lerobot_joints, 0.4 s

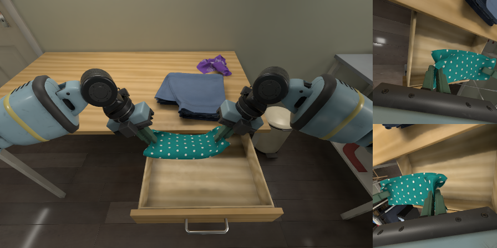R joints 100 38 -71 99 89 -78 57, 522 -101 877, 0 42 -91, 1 -91 -42, 4. L joints 100 39 -73 101 89 -77 59, 518 107 874, 0 -41 -91, 1 -91 41, 8. Torso joints 379. Base. Head 0 47. Camera 203 0 1281, 68 0 -73, 0 -100 0
{"right_j1.pos": 99.9, "right_j2.pos": 37.5, "right_j3.pos": -71.5, "right_j4.pos": 99.4, "right_j5.pos": 89.1, "right_j6.pos": -77.7, "right_j7.pos": 57.4, "right_grip.pos": 4, "left_j1.pos": 100.2, "left_j2.pos": 38.9, "left_j3.pos": -72.6, "left_j4.pos": 100.7, "left_j5.pos": 89.3, "left_j6.pos": -76.8, "left_j7.pos": 58.8, "left_grip.pos": 7, "t1.pos": 378.9, "forward.pos": 0.0, "left.pos": 0.0, "turn_left.pos": 0.0, "pan.pos": 0.0, "tilt.pos": 47.0}

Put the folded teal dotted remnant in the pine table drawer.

{"right_j1.pos": 100.0, "right_j2.pos": 37.3, "right_j3.pos": -71.5, "right_j4.pos": 99.3, "right_j5.pos": 89.1, "right_j6.pos": -77.8, "right_j7.pos": 57.4, "right_grip.pos": 3, "left_j1.pos": 100.2, "left_j2.pos": 39.0, "left_j3.pos": -72.5, "left_j4.pos": 100.6, "left_j5.pos": 89.4, "left_j6.pos": -76.7, "left_j7.pos": 58.6, "left_grip.pos": 7, "t1.pos": 378.9, "forward.pos": -2.8, "left.pos": -37.8, "turn_left.pos": 0.1, "pan.pos": 0.0, "tilt.pos": 46.9}
